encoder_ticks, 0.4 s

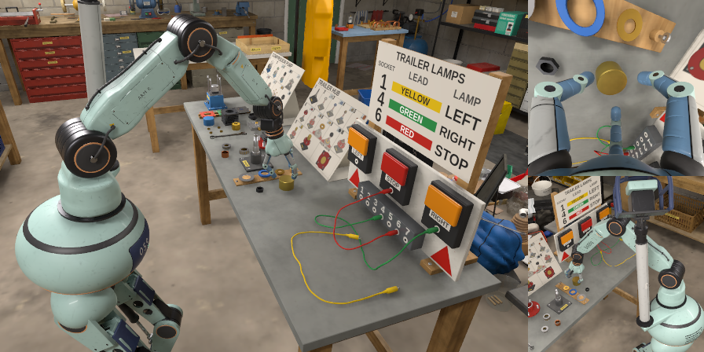R joints -37 41 93 -23 27 50, 486 342 883, 26 6 -96, 96 8 27, 70, tips 0 -43 147, 37 21 146, -37 22 146. Torso joints 288. Base. Camera 430 -835 1545, -2 87 -50, 100 2 1
1631,2514,3110,1788,2359,2619,70,0,-43,147,37,21,146,-37,22,146,288,0,0,2048

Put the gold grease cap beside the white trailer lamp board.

1638,2547,3109,1766,2326,2639,70,0,-43,147,37,22,146,-37,22,146,288,0,0,2048
